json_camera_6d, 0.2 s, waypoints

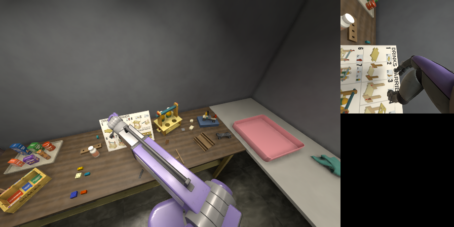R -387 67 856, 13 22 97, -88 -42 21, 52, tips 15 14 122, 24 81 123, 6 81 123, -9 32 78, -18 32 70. Base. Camera 897, 0 -74 -67
{"arm": {"position": [-0.387, 0.067, 0.856], "rotation": [-0.451, 0.880, -0.146, -0.883, -0.418, 0.213], "gripper": 0.052, "thumb": [0.015, 0.014, 0.122], "index": [0.024, 0.081, 0.123], "middle": [0.006, 0.081, 0.123], "ring": [-0.009, 0.032, 0.078], "little": [-0.018, 0.032, 0.070]}, "base": [0.000, 0.000, 0.000]}

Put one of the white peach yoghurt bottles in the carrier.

{"arm": {"position": [-0.417, 0.099, 0.854], "rotation": [-0.307, 0.935, -0.177, -0.951, -0.294, 0.093], "gripper": 0.052, "thumb": [0.015, 0.014, 0.122], "index": [0.024, 0.081, 0.123], "middle": [0.006, 0.081, 0.123], "ring": [-0.008, 0.031, 0.077], "little": [-0.017, 0.033, 0.070]}, "base": [0.000, 0.000, 0.000]}
